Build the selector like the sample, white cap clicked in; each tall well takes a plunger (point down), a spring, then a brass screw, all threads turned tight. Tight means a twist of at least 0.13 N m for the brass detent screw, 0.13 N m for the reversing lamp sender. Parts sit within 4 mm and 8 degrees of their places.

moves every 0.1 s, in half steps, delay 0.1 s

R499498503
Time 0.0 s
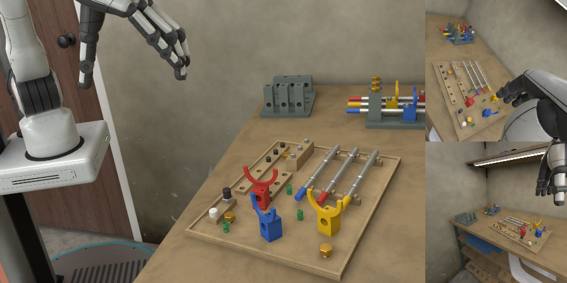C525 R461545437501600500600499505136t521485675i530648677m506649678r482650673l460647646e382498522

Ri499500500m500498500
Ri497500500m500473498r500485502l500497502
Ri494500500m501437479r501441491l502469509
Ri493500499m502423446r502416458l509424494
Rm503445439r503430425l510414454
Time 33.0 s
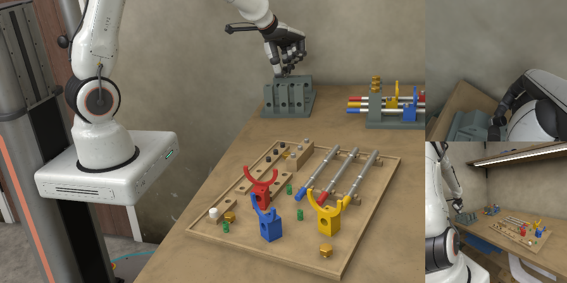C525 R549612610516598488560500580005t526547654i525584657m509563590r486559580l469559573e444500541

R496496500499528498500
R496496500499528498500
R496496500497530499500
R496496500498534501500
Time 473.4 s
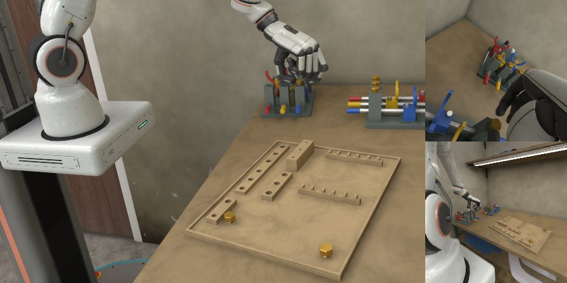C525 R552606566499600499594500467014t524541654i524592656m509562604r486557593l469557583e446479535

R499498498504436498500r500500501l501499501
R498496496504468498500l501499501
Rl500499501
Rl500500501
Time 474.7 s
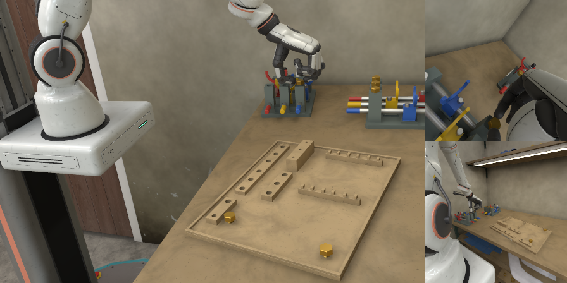C525 R553605566500600501600500493009t524543654i526584657m509561605r486557594l469556584e445476531

R497498497499578498500t501510497i501492495m500500498r500500497l501500498
R495500498497588499500t502518493i503485491m500500495r500500496l501501496
R496498500497590499500t503525488i504478487r500500496
R496500502498590501500m500500495r500500496l501501496
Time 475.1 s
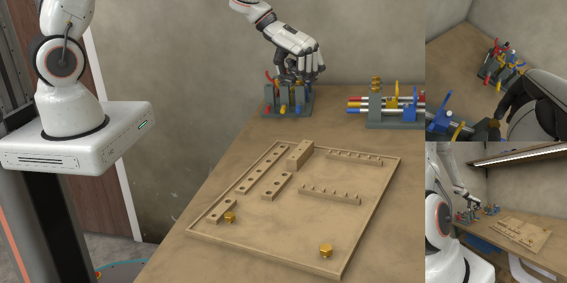C525 R552605566501600501580500439006t524545654i526582656m509562601r486557591l470556581e449482540

R499500503498592501500t503526488i504477487m500500496r500500496l501501497
R502500504498592501500m500500496r500500496l500501497
R502500504499590503500i503477486m500500496r500501496l500501497
R501502502499590503500m500500496r499501496l500501497
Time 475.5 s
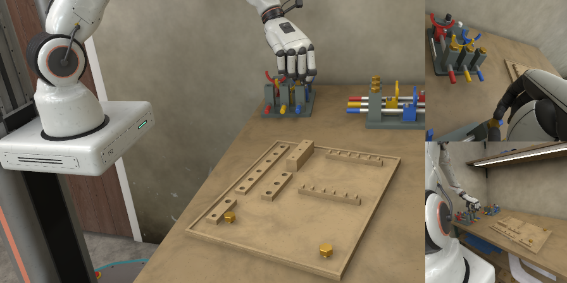C525 R551605566501600500522500402004t524547655i525583657m509562596r486557586l470558577e461497549

R503502501501588502500m500500496r499501496l500501497
R504502500500588500500i505476484m500501496r499501496l500501497
R504502500500576500500
R504504498502542499500m500502498r500502498
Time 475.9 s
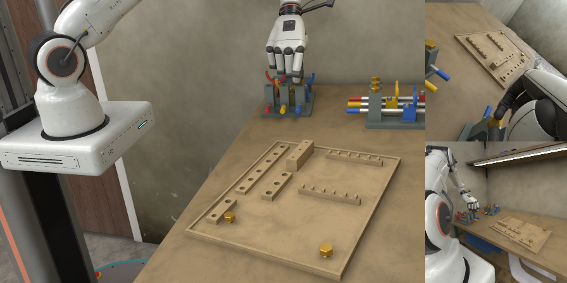C525 R550605567500600499457500410004t525548655i526583658m509562591r486558581l469559573e473517551

hold
R505504496503500501500
Rr500502499l500500499
hold
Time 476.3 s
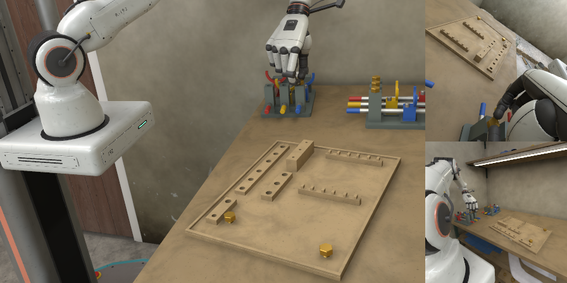C525 R550605567500600500447500415004t525548655i526583658m509564589r486560580l469559573e474518551

Rt501515492i502483490r500501500
Rt500504498i500496498r500499500l500500501
R505502496500488500500t500499500i501501500
R504502494500456500500t501498500i501501500r500499500
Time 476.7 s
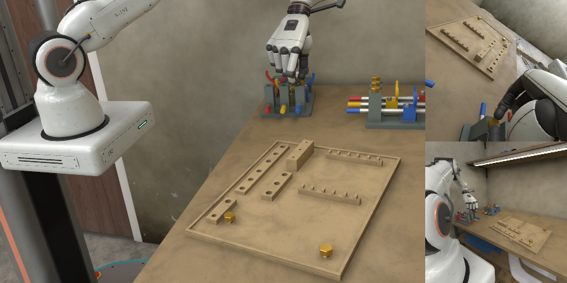C525 R551605567500600500448500415005t524548654i525584658m509564589r486560580l468559572e474518551

R499502494500428500500t501497501i500502500l501500500
R496498495500416500500t501497501i500502500
R497496497500410500500t500493501i499508499m500499504r500499502l501500502
R497496497500408500500t499493500i499506499m500499508r500496505l502496504
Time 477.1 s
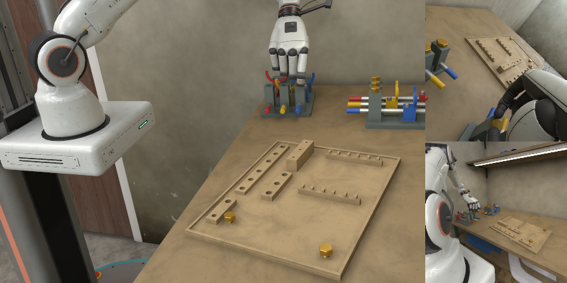C525 R552606566499600501499501400010t525544655i526587658m509564590r486560580l469559573e463500549

R497496497501408497500t499494500m500500508r500498508l501496505
R497496497501408497500t499500499m500500509l501496505
R497496497501410497500t500503500i500499500m500499507r500499505l500500507
R499498498501410497500m500499506r500500503l500501505
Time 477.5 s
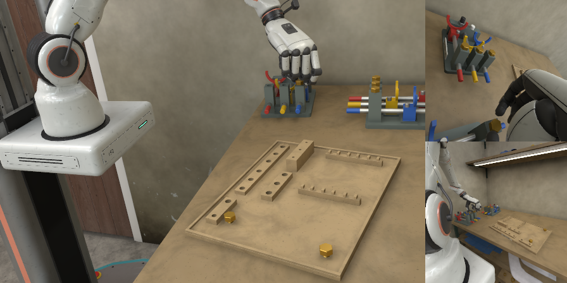C525 R552606566499600500564501423018t524539655i525592657m509563601r486557588l470555579e451484541

R499498498502410499500t500502500r500500503l500501504
R497498499502416499500m500500502r500500503
R497496499502422499500
R497496499504444498500r499501502
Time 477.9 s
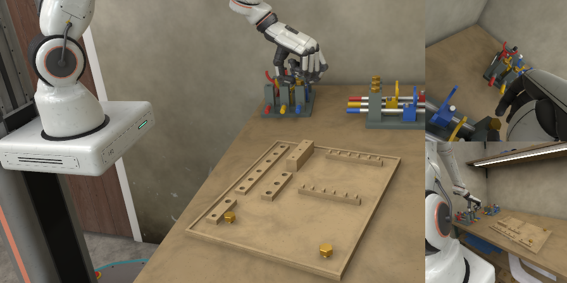C525 R552606566499600499598501478014t524541655i525592657m509562605r486556592l469556584e445477532

R498496496504474498500
R498498496
hold
Ri500499500
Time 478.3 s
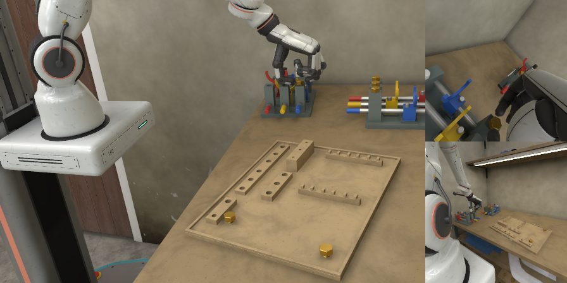C525 R552606566500600500600500497014t524542655i525592657m509562605r486557593l469556584e445476530

Rt500505500i500494500
R499496498500502500500
Ri500494500
R497498499500502500500t500498500i501494500
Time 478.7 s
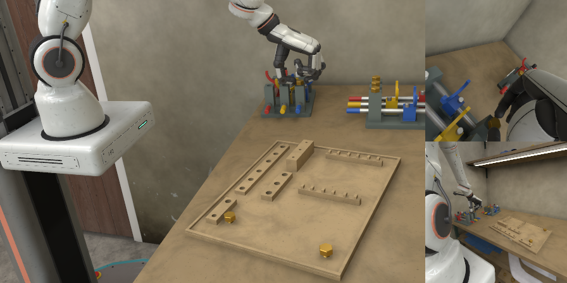C525 R553605566500600500600500496008t524545655i525586657m509562605r486557593l469556584e445476530

Ri501494499
R499498498500502500500t500499499i500498499
R497498499500526500500t501510496i502490494m500500498r500500498l501500498
R496498500499562498500t502520491i503482489m500499495r500500496l501501496
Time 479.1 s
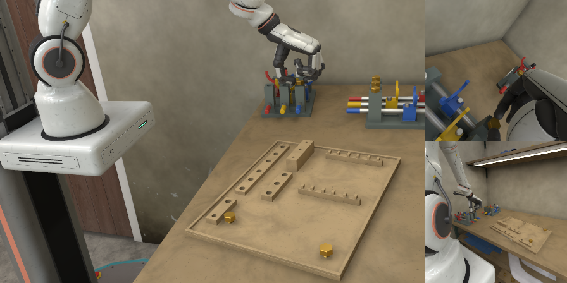C525 R553605566499600501599501487006t524545654i526583657m509562605r486557593l469556584e445477531

R496498500499584498500t503524489i505478486r500500496
R496498500499590498500m500500495r500500496l501501496
R498498501497592499500t503524489i505476486m500500495r500501496l501501497
R499498503498592501500r500501496l501501497
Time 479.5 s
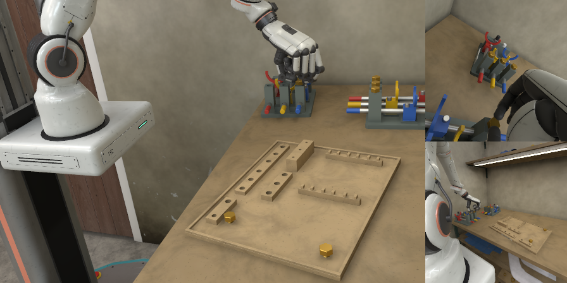C525 R552605566501600501570500428004t525546654i526582657m509561598r486557587l470557579e450483541

R501498502498590501500m500500496r500501496l500501497
R501500502498590501500m500500496r500501496l500501497
R503500503500590500500
R503500503500590500500m500501496r500501496l500501497
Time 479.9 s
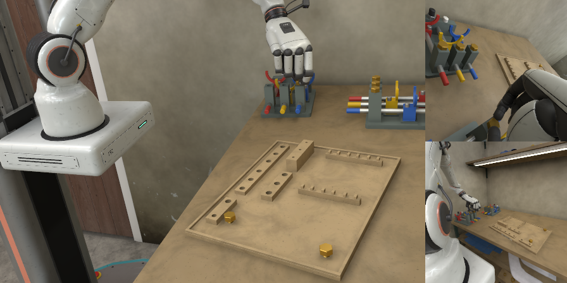C525 R551605566501600500508500400004t524546654i526582658m509561593r486558583l469559575e462498549

R505500502501588502500
R505500502501588502500
R504502500502566499500t503524488i505476484m500502498r499502499l500500499
R505502497502530499500
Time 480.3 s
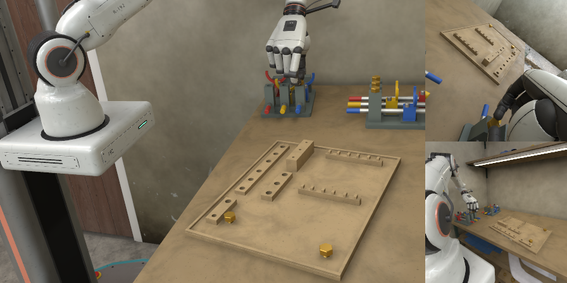C525 R550605567501600500449500414004t524547654i525583658m509563590r486559580l469559573e474517551

hold
hold
Rt502518491i504481488
R505502496502492499500t501506498i501493497
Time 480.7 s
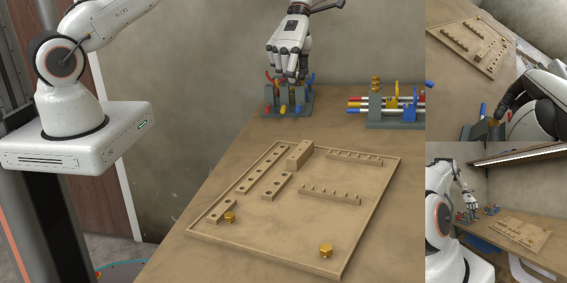C525 R550605567500600500447500415005t524548654i526583658m509564589r485561580l469559572e474519551

R505500496500462500500t500499500i499500500
R504500494500432500500t501498500i499501500
R502500495500418500500t501497500i500502500
R498498496500414500500t500497500i500502500
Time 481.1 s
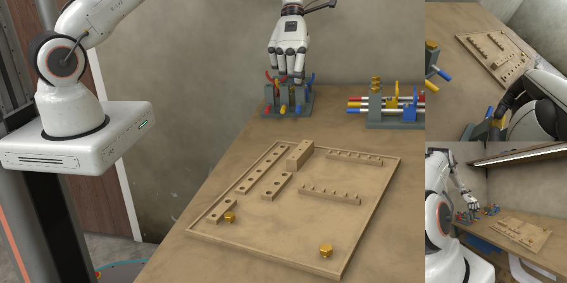C525 R552606566500600500487500401008t524545654i525585659m509564589r485561580l468559572e467505550

R497496497500412500500t500495500i499507499m500499503r500499502l500499502
R496496495500412500500t500493501i499507499m500499508r500498506l500500504
R497498497501412497500t500494501m500499508r500498505l501497507
R497498499501412497500t500497500i500501499m500500509r500498509l501499504
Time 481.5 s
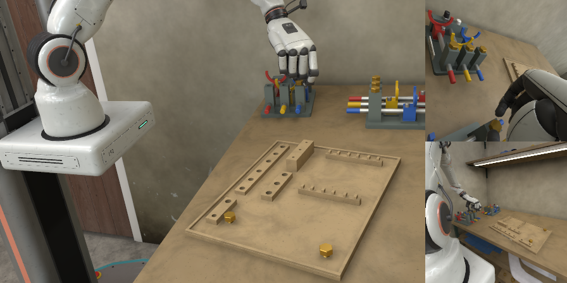C525 R552606566499600500551500414018t524538655i524592657m509563596r486559585l468558577e455489545

R497496499502412499500t500502499m500499508l501498506
R497496497502414499500t500504499m500499507r500499506l501499505
R497498497502414499500t500504500m499500503l501498504
R497498499504414498500m499500502r500500502l501500502
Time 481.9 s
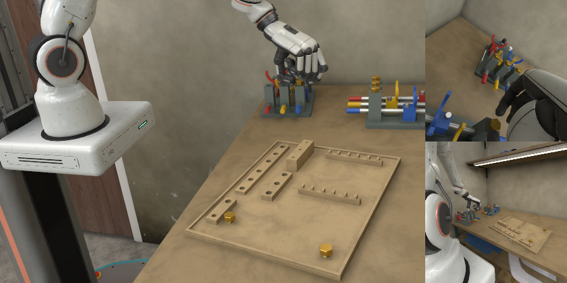C525 R552606566499600499593501464015t524541654i524592657m509562604r486557592l469556583e447479535

R499496498504434498500m500500501l501500501
R499496498504454498500r500500501
R498498501504462498500
R499498498502468499500
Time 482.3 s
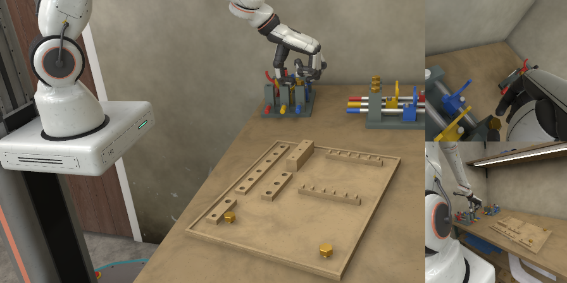C525 R552606566500600500600500505014t524542655i525592657m509562605r486557594l470556584e445476529

R500494496502480499500
hold
R497498499
hold
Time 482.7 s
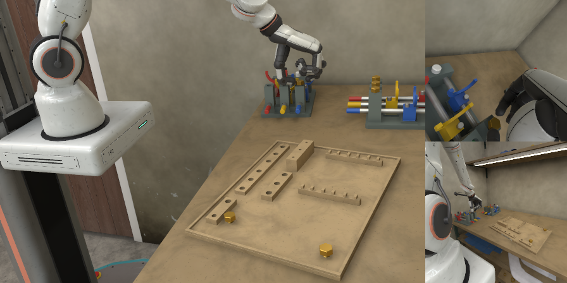C525 R553605566500600500599500514014t524542655i525592657m509562605r486557594l470556584e445476528

hold
R497498499500494500500t500502500i500497500
R499498498500488500500t500504500i500495500
Rt500504500i501495500
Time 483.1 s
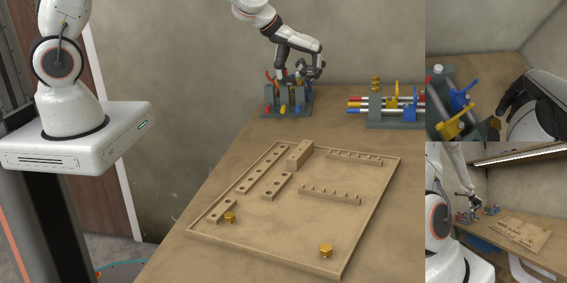C525 R553606566500600500598500518011t524543655i525590657m509562605r486557594l470556584e445476528

Rt500503500i501495500
R497496499502502499500t500498500i501495500
R497498499502504499500i500495500
R496498500500512500500i500495500
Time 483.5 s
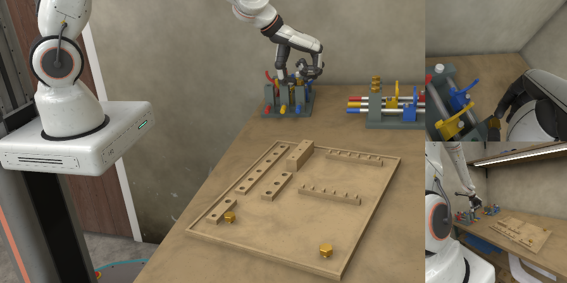C525 R553605566500600501598500518008t524543655i526584657m509562605r486557594l470556584e445476527

R495500498498522501500t500505499i500496498
R497498497500528500500t501515495i502487493m500500497r500501497l500500498
R497498497500540500500t502523490i504480487m500499495r500500496l501500496
R497498497497556499500t503523489i505477486r500500496
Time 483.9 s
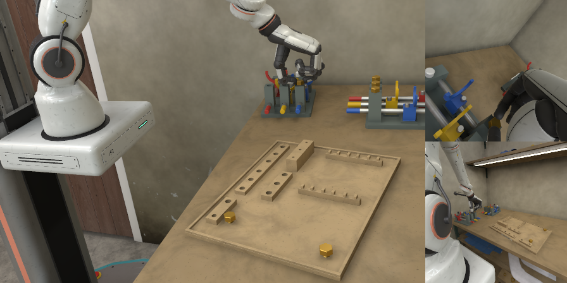C525 R553606566499600501600501496004t525547654i525583657m509562602r486557591l470556582e445476530

R497496497497570499500t503524488i505476485m500500495r500500496l501501496
R497496499499576498500m500500495r500500496l501501496
R497496499497580499500r500501496
R497496499497582499500m500500496r500501496l500501497
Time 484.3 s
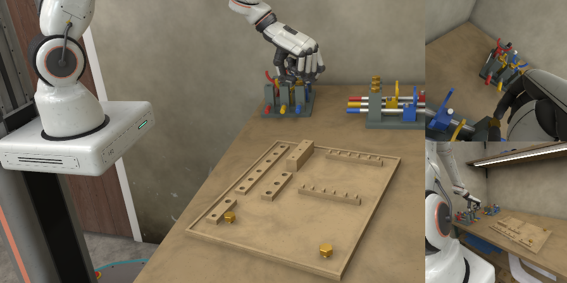C525 R552606566500600501582500443004t525547655i526583657m509561596r486557586l470557577e448481538

R498496501498584501500i504476485m500500496r500501496l500501497
R500496500498584501500
R500496500498578501500m500501497r499501497l500501497
R500496500500568500500
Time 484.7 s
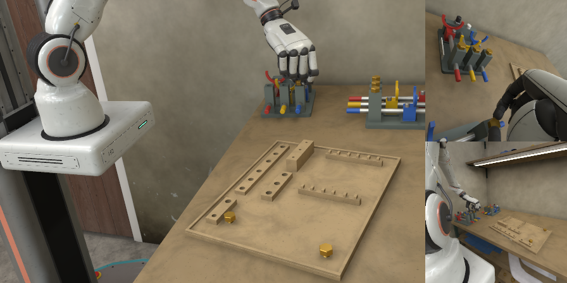C525 R551606566501600500534500406004t524547655i527582658m509561592r486558582l470558574e457492547

R500498500500558500500i504476484m500502498r500502498l500501498
R500498500501546502500
R500498500501538502500
R499498498500532500500t506524487m500501499r499502499l500501500
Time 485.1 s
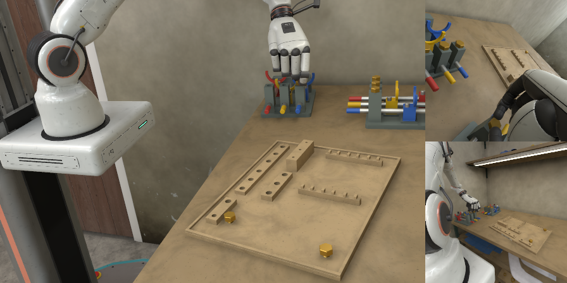C525 R551606566500600500498500400005t521547655i526583658m509563590r486560580l469559572e464502550

R499498498502524499500
hold
R499498498501504502500
Rt510525487
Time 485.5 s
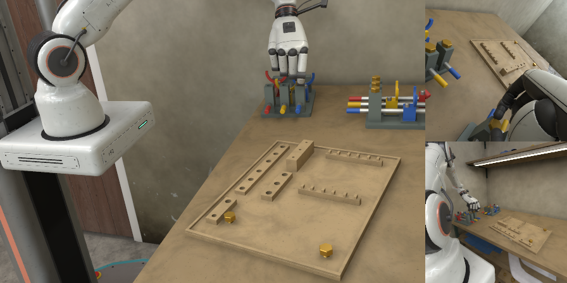C525 R551606566500600500488500401006t519546655i526583658m509564589r485561580l469560572e466504550

hold
Rt507517492i503483490
Rt502504498i501496498
Rt500499500i500501500
Rt500498500i500502500
Rt500497500i500502500
R497498499500502500500t500497500i500503500
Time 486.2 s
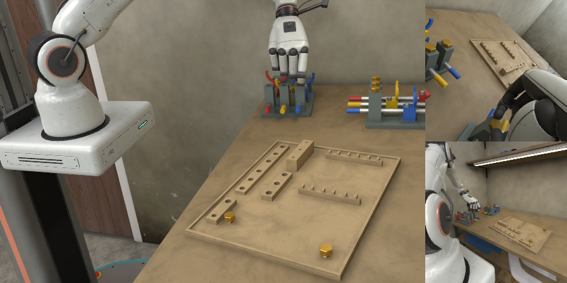C525 R551605566500600500488500401008t519545655i526584658m509564589r485561580l469560572e466505550

Rt501493501i499508499m500499504r500499502l500499502
Rt503494500i499508499m500498509r500500505l501497507
R497498499t504498500m500497511r500497508l501498505
Ri499502499m500499510r500499504l501498507
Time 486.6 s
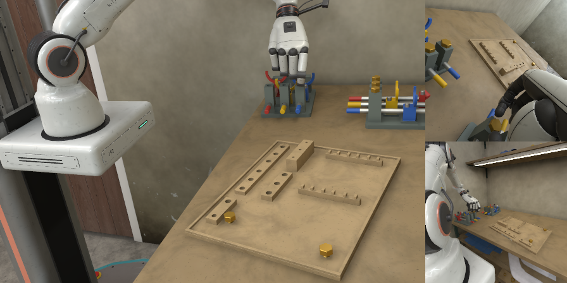C525 R551606566500600500487500401018t521538655i525592657m509562596r486560584l469557576e467505551

Rt502502500m500500507r500496506l500500504
Rr500497505
Rl501500502
Rr500500503l501500502
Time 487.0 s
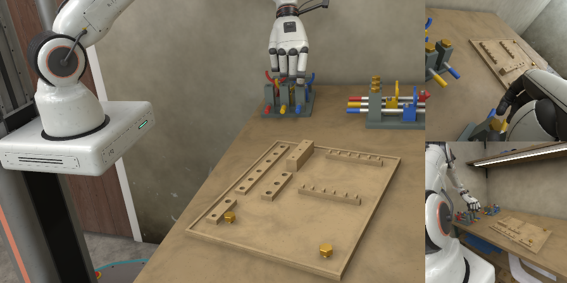C525 R551606566500600500487500401016t524540655i524594656m509562604r486556591l469557581e467505551

Rm499500501r500501502
Rl501499501
Rm500500501r500501501l501499501
R497494499
R497486499l500499501
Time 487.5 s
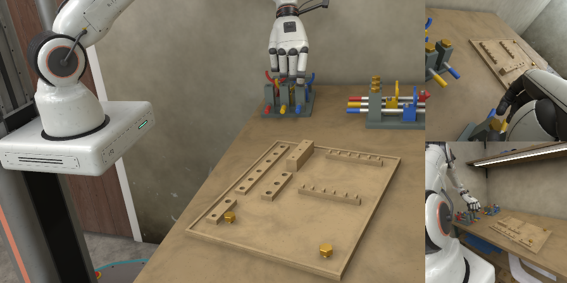C525 R551605566500600500487500401016t524540655i524594656m509561605r486557594l470556584e467505551

R496478495i500499500
R490476483
R482480466500502500500
R475488450500504500500
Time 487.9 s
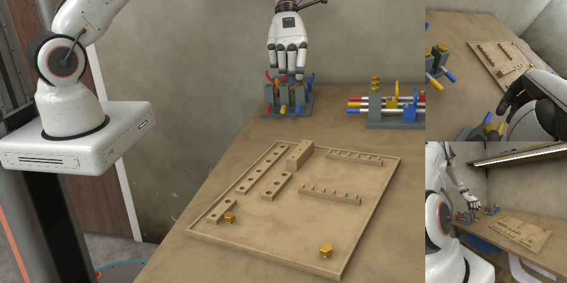C525 R550601563500600500487500401016t524540655i524593656m509561605r486557594l469555585e464500548

R469498437500506500500
R465502424500506500500
R460504417500508500500
R456508410498508501500
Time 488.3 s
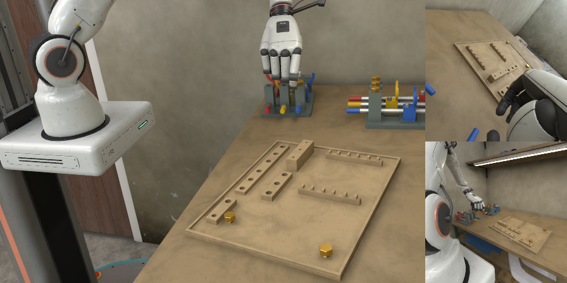C525 R543602547501600501482501402016t524540655i524593656m509561605r486557594l469555585e459490540

R454510406498508501500
R454510405498508501500
R453510403498508501500
R454512405498508501500
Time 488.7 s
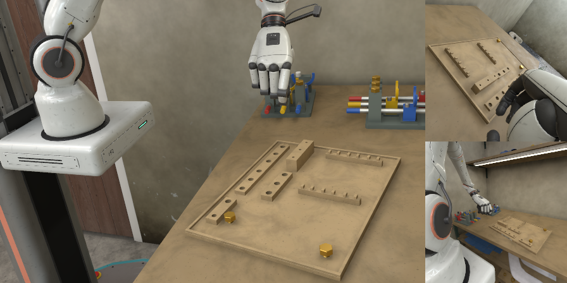C525 R533605526501600501476501403016t524540655i524593656m509561605r486557594l469555585e454482530

R454512406498508501500
R454512405498508501500
R454510405498508501500
R453510403498508501500
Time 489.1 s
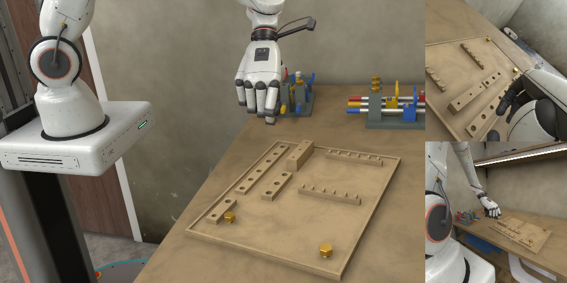C525 R524608505501600501471502404016t524540655i524593656m509561605r486557594l469555585e449477522

R454510405498508501500
R454512405498508501500
R455512404496508502500
R456512406496508502500
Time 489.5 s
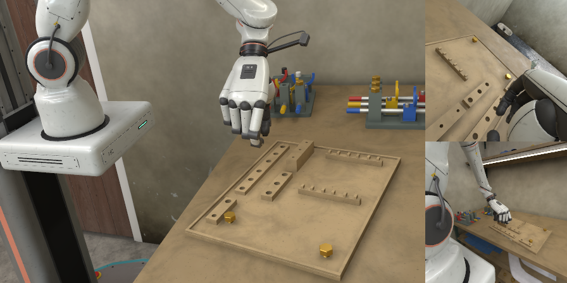C525 R514611484501600502465502406016t524540655i524593656m509561605r486557594l469555585e445475513

R456512406497508499500
R454512405497508499500
R455514404498508501500
R459514407498508501500
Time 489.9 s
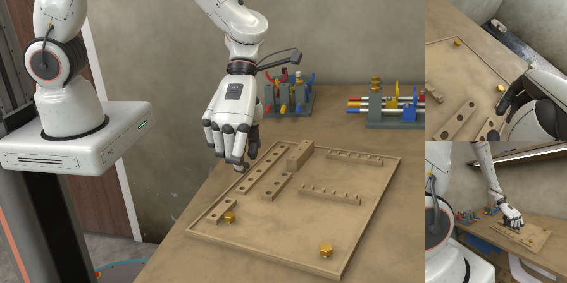C525 R504614463501600502460502408016t524540655i524593656m509561605r486557594l469555585e443473505

R458514409496508502500
R462514418496508500500
R467514429496506500500
R472514440496504502500
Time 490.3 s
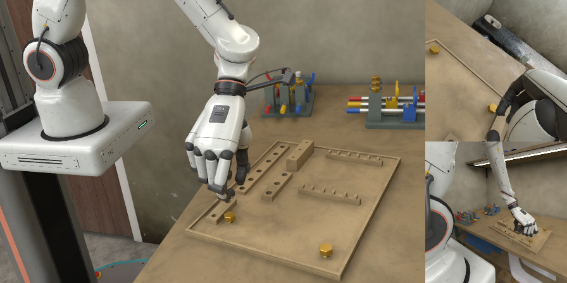C525 R496618444501600502455502411016t524540655i524593656m509561605r486557594l469555585e442474498

R478514453498504501500
R486516469
R492516484496502500500
R497510493
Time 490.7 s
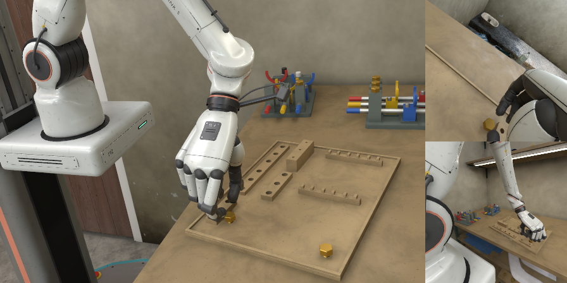C525 R493622437501600501453501412016t524540655i524593656m509561605r486557594l469555585e444476494

hold
hold
R498498501500500500500
hold
R500502500
